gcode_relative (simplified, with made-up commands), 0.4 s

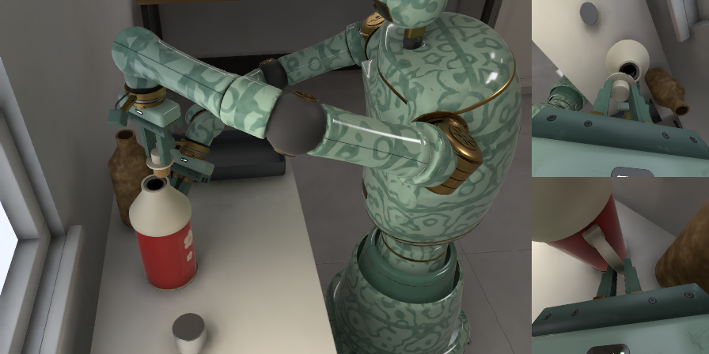R 621 58 839, 38 58 -72, 84 -54 0, 13. L 613 164 1074, -1 1 -100, 77 -64 -1, 28. Base. Camera 441 942 1688, -3 -75 -66, -100 4 0

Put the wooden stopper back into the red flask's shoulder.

T1 G91 G1 X0.0 Y0.0 Z0.0 A0.0 B0.0 C0.0 S0.4
T2 G91 G1 X5.7 Y-3.6 Z-6.2 A-0.1 B-0.1 C-1.1 S0.3
